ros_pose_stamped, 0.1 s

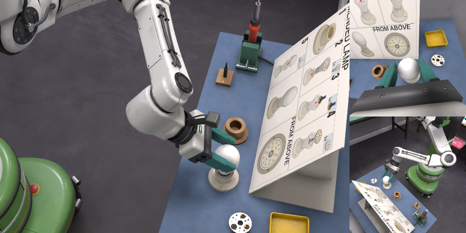R 733 88 110, 71 19 -67, 26 -97 0, 56. Camera 823 -537 1126, -19 55 -82, 95 32 0
pose: {position: {x: 0.7331, y: 0.0882, z: 0.1097}, orientation: {x: -0.907, y: -0.119, z: -0.401, w: 0.055}}
gripper: {position: 0.0560}

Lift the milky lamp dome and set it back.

pose: {position: {x: 0.7327, y: 0.0881, z: 0.1075}, orientation: {x: -0.906, y: -0.119, z: -0.401, w: 0.055}}
gripper: {position: 0.0650}
